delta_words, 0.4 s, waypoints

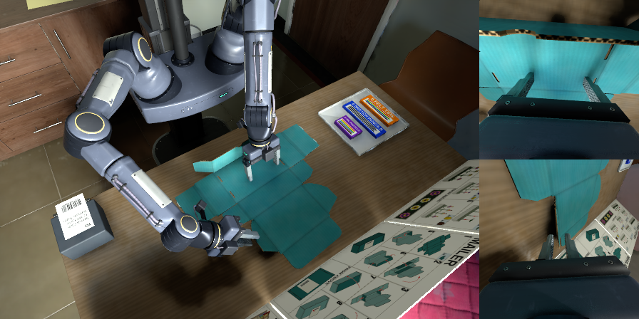R 49 792 242, 76 64 14, 55 -73 40, 22. L 96 831 488, 14 97 -20, 82 0 57, 100. Base. Camera 847, 2 85 53, 100 -2 0

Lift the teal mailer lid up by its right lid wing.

R right 26 down 22 away 4 tipaway 0 L down 13 away 1 cw 1 open 1 B500500500
